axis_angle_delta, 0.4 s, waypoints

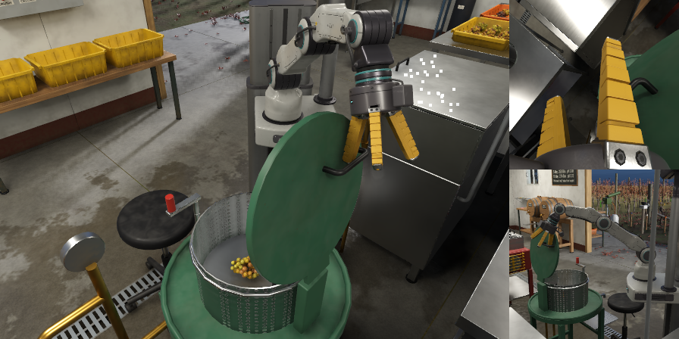R 700 125 1208, 51 10 -86, 18 -98 -1, 99. Camera 1230 -108 1598, -80 0 -60, 1 100 -1

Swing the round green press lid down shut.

position: -2.9 -2.1 -1.3; rotation: -0.49 0.82 0.30 4.6; gripper: 5.1
